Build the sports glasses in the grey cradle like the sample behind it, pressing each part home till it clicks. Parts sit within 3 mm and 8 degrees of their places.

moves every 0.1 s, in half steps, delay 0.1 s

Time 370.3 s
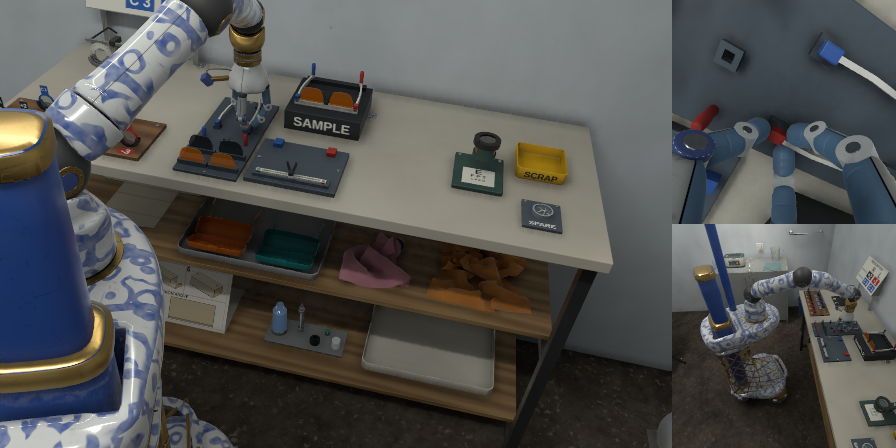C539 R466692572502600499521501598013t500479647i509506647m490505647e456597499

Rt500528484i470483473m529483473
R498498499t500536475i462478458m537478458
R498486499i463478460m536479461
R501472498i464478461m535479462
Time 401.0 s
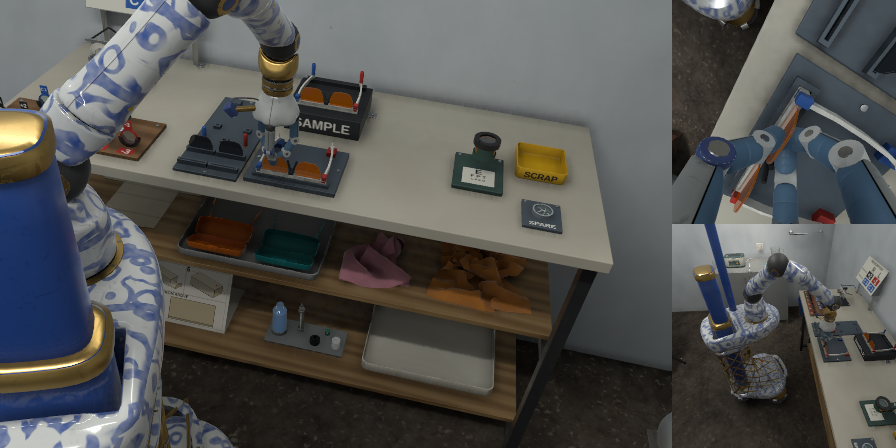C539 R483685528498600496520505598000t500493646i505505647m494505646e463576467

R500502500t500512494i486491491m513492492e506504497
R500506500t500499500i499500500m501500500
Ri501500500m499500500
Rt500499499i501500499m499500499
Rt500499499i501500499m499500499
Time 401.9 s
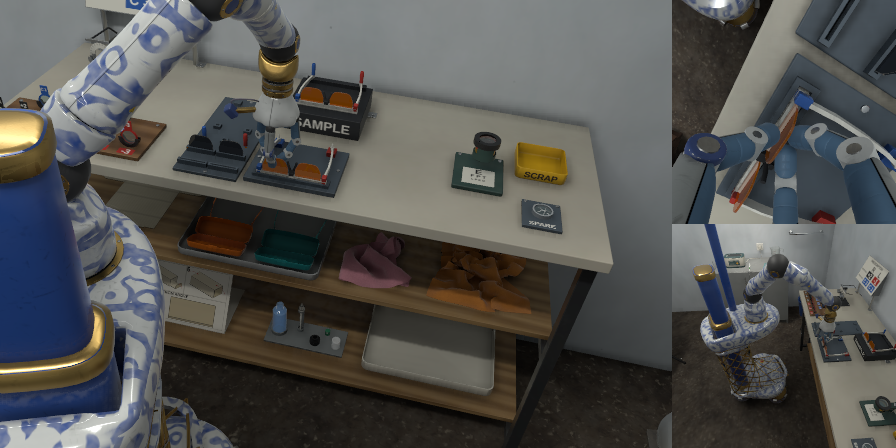C539 R483686528499600496520505598008t500487646i508507647m491507646e464577467

R500498500
R500484500
R498470503
R490468513
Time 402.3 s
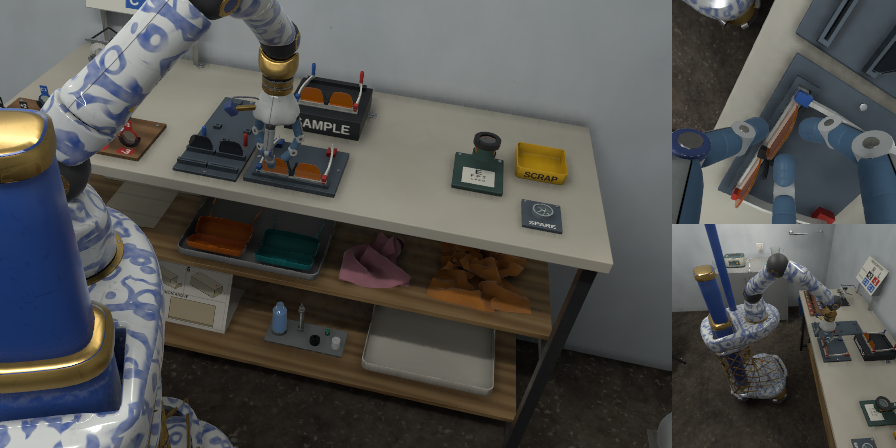C539 R483684528499600496520505598028t500478646i519511647m481511647e464577466

R482476527501500498500
R470488552
R456496572503500499500
R448502583503502499500
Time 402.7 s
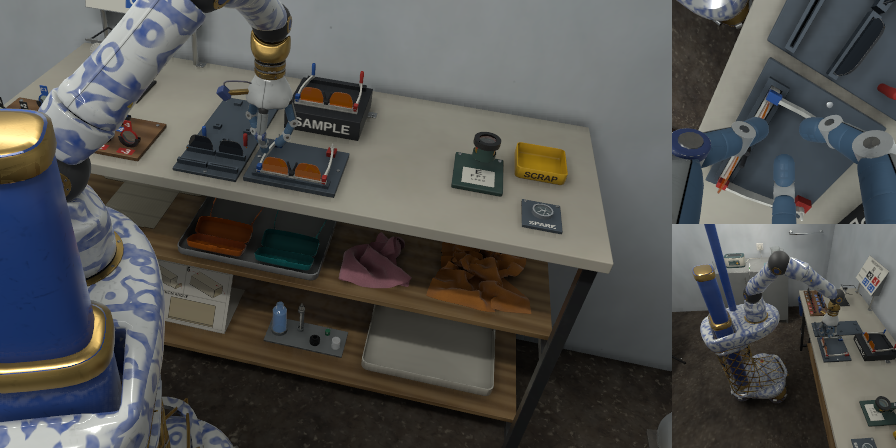C539 R478679536499600496520504598029t500478646i519512647m481511647e461575469

R447506585504502498500e489526556
R454514575
R463524560
R475532539503500499500
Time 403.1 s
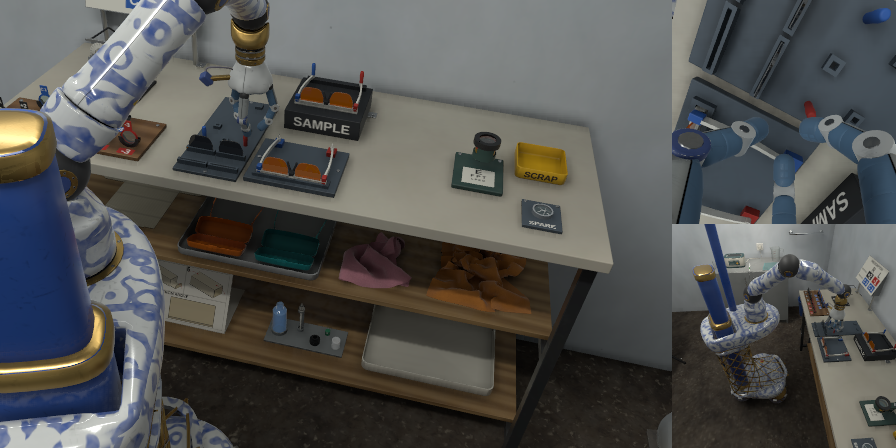C539 R468682552500600498521502598029t500478646i519512647m481511647e459581481

R487538523
R495534509
R498528503
R500516500
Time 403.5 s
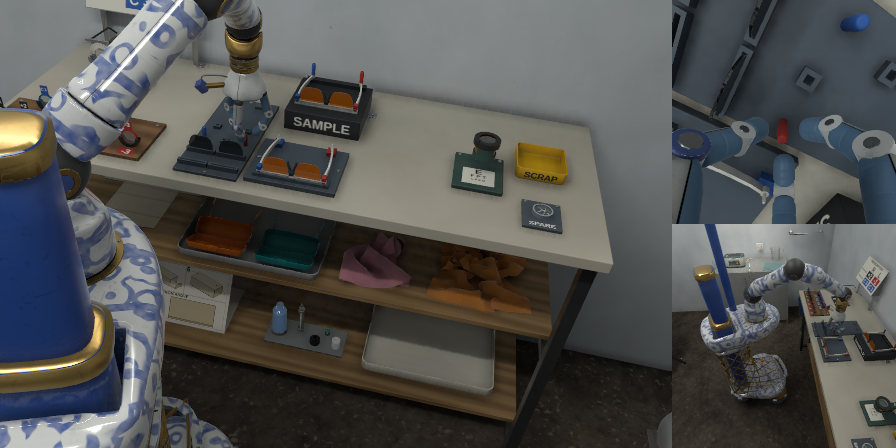C539 R465688557501600499521501598029t500478646i519512647m481511647e458586487

hold
hold
hold
Rt500504500i495497500m504497500
hold
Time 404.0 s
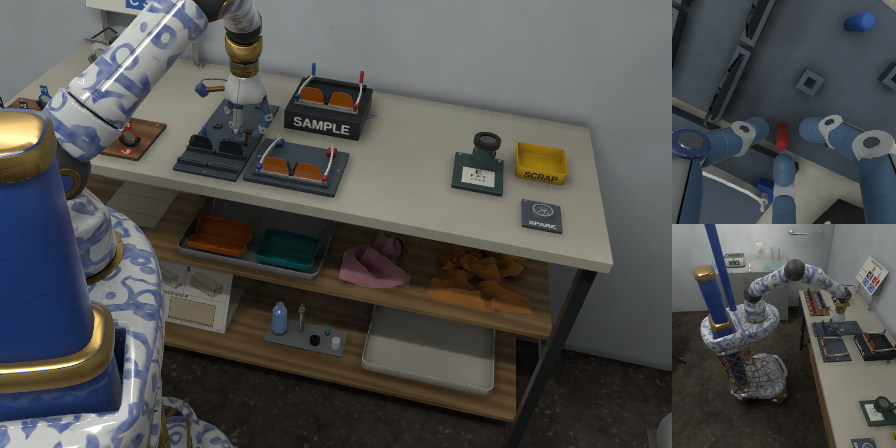C539 R465690557501600499521501598029t500478646i519512647m481511647e458587488

Rt500504500i495497500m504497500
Rt500504500i495497500m505498500
Rt500504500i495497500m505498500
Rt500504500i495497500m505498500
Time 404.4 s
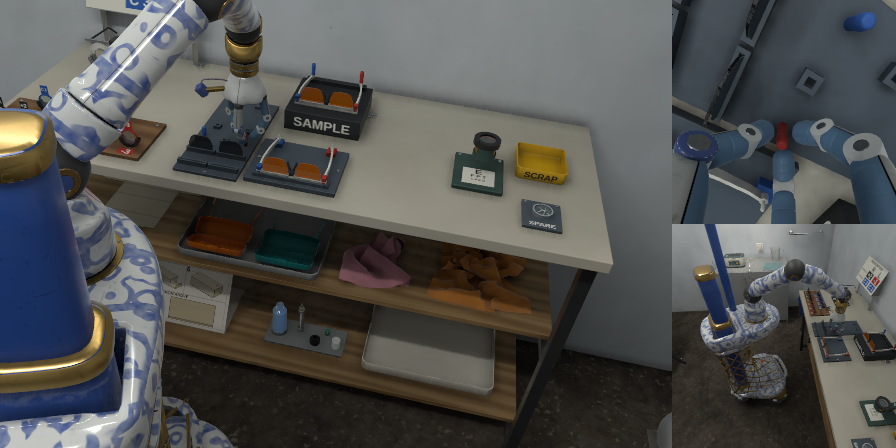C539 R465690557501600499521501598018t500482646i514509647m485508647e458587488

Rt500504500i495496499m505497499
Rt500504500i495496499m505497499
Rt500504500i495497500m504497500
Rt500503498i495497497m504498498
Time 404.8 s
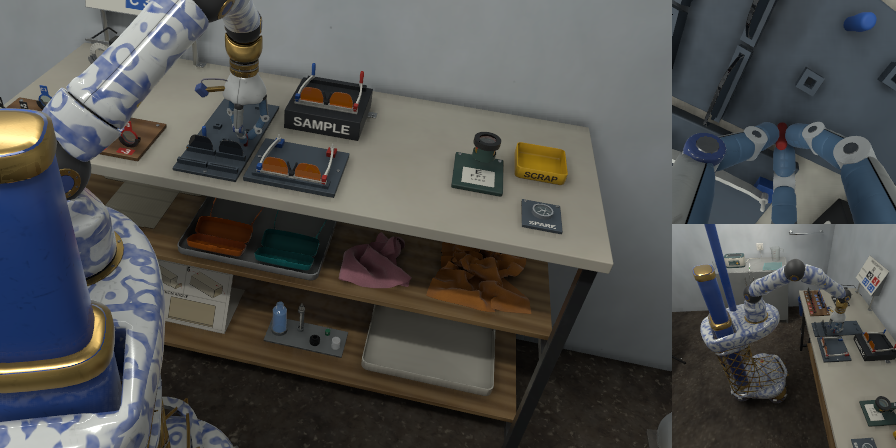C539 R465690557501600499521501598007t500487647i509505647m490506647e458587488

Rt500508495i489493492m511494493
Rt500513492i482490486m517490487
R500492500t500514492i482490487m517489487
R500478500m516490489
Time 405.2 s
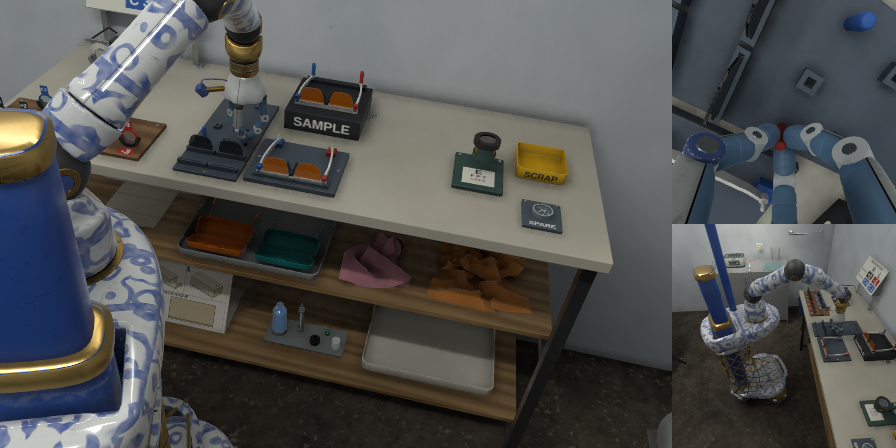C539 R465690557501600499521501598004t500488646i507504646m492505646e458587488

R504462500
R513452498
R533452496
R557462493e517500482
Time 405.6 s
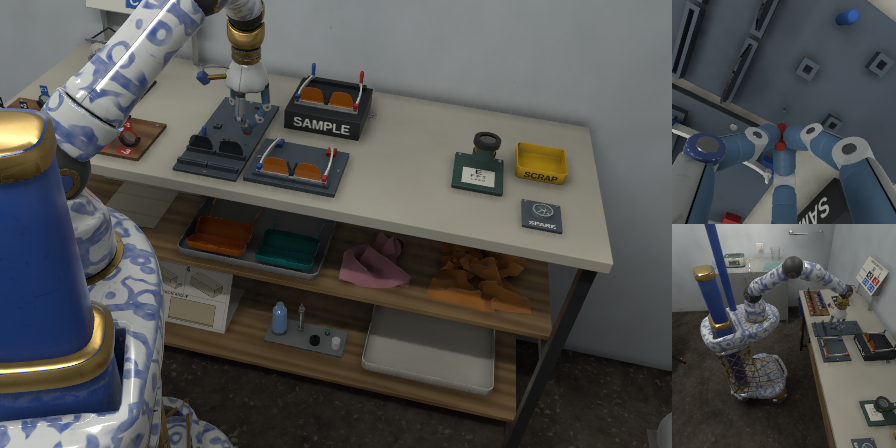C539 R467682557501600499521501598004t500488646i507504646m492505646e457584486

R579476490e528514484
R598488487e535524488
R607494486e537532491
R612498486499500497500e535538495
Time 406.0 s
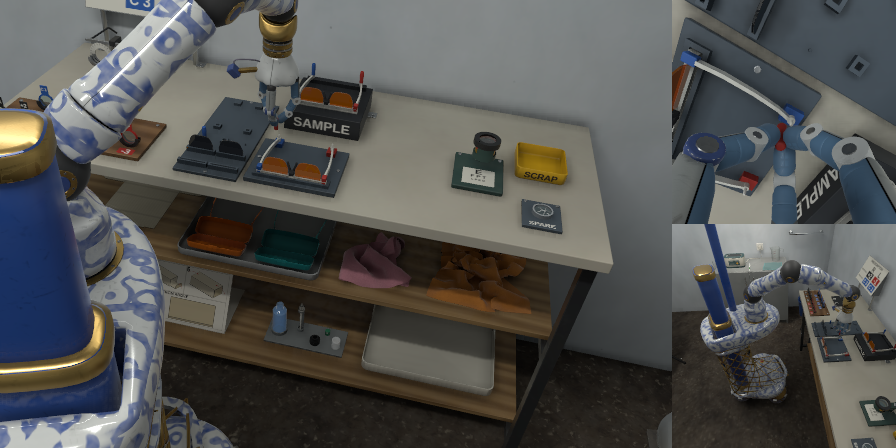C539 R485677555500600499521501598004t500488646i507504646m492505646e463586482

R607500486
R600500486
R582502489
R558508492i484490489m515489489
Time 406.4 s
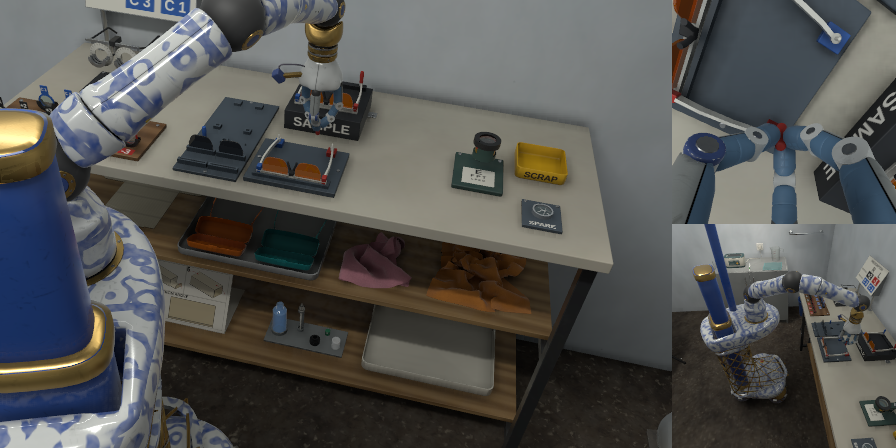C539 R505677552501600498521502598004t500488646i507504646m492505646e470595482

R533514496
R514520499
R504518500
hold
